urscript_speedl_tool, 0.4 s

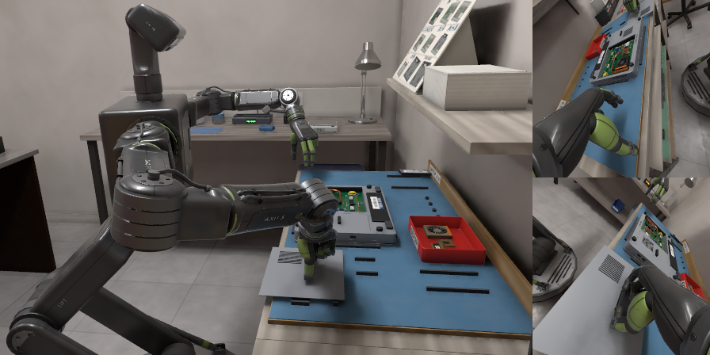R 75 467 797, 0 100 -1, 15 1 99, 19, tips 16 23 106, 17 69 107, 6 44 66, -9 40 59, -21 39 53. L 107 403 1437, -1 100 1, -43 -1 90, 86, tips 15 3 125, 24 -98 126, 6 -97 125, -10 -40 66, -22 -39 60. Base. Camera 485, -1 31 95, 100 3 0

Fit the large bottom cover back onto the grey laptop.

speedl(in_tool([-0.001, 0.003, -0.116, 0.00, 0.00, 0.00]), a=5) # right
rq_move(245) # right
set_thumb([0.000, 0.002, -0.002]) # right
set_index([0.000, 0.000, 0.000]) # right
set_middle([0.000, 0.003, -0.004]) # right
set_ring([-0.002, 0.002, -0.001]) # right
set_little([-0.001, 0.003, -0.003]) # right
speedl(in_tool([0.000, -0.001, 0.000, 0.00, 0.00, 0.00]), a=5) # left
rq_move(27) # left
set_thumb([0.000, 0.000, 0.000]) # left
set_index([0.000, 0.000, 0.000]) # left
set_middle([0.000, 0.000, 0.000]) # left
set_ring([0.000, 0.000, 0.000]) # left
set_little([0.000, 0.000, 0.000]) # left
set_base([0.000, 0.000, 0.000])
